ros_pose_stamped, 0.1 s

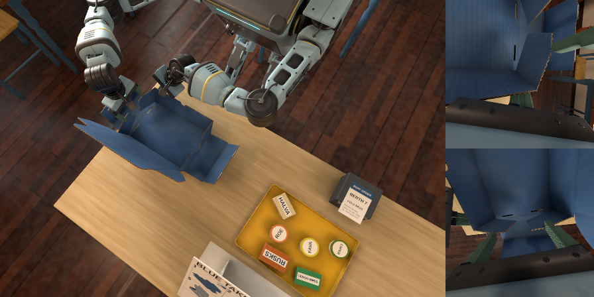R 582 -196 103, -11 0 -99, 99 4 -11, 101. L 467 -182 40, 34 -49 -80, -16 -87 47, 0. Base. Camera 776 349 946, -26 -20 -94, -54 84 -2
right_pose: {position: {x: 0.5819, y: -0.1957, z: 0.1033}, orientation: {x: -0.692, y: -0.720, z: 0.037, w: 0.037}}
right_gripper: {position: 0.1005}
left_pose: {position: {x: 0.4667, y: -0.1815, z: 0.0400}, orientation: {x: 0.948, y: -0.035, z: 0.191, w: 0.254}}
left_gripper: {position: 0.0000}
base: {forward: 0.0000, left: 0.0000, turn_left: 0.000}

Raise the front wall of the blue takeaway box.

right_pose: {position: {x: 0.5788, y: -0.1959, z: 0.0974}, orientation: {x: -0.693, y: -0.721, z: 0.001, w: 0.006}}
right_gripper: {position: 0.1002}
left_pose: {position: {x: 0.4687, y: -0.1811, z: 0.0407}, orientation: {x: 0.948, y: -0.031, z: 0.191, w: 0.253}}
left_gripper: {position: 0.0005}
base: {forward: -0.0001, left: -0.0001, turn_left: 0.000}
